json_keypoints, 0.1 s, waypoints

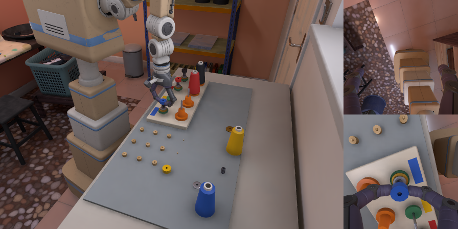R -62 -527 935, 0 0 -100, 13 99 0, 20, tips 0 -20 130, 0 16 130. L 454 134 1057, 0 0 -100, 0 -100 0, 126, tips 0 75 146, 0 -74 147. Base. Camera -696 -1009 1480, 66 45 -60, 57 -82 0
{"right": {"points": [-62.1, -526.8, 1055.0, -64.7, -546.7, 935.0, -59.5, -507.3, 934.9], "thumb": [0.0, -20.1, 129.6], "index": [0.0, 16.2, 129.8]}, "left": {"points": [453.8, 133.6, 1177.0, 453.9, 60.7, 1056.9, 454.5, 206.8, 1057.1], "thumb": [0.0, 74.6, 146.0], "index": [0.0, -74.1, 146.5]}, "base": [0.0, 0.0, 0.000]}

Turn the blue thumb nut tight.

{"right": {"points": [-60.1, -525.9, 1055.0, -69.5, -534.9, 935.0, -51.5, -516.8, 934.9], "thumb": [0.0, -9.5, 124.8], "index": [0.0, -0.3, 121.2]}, "left": {"points": [454.4, 134.5, 1177.6, 454.7, 61.4, 1057.6, 455.2, 207.5, 1057.6]}}
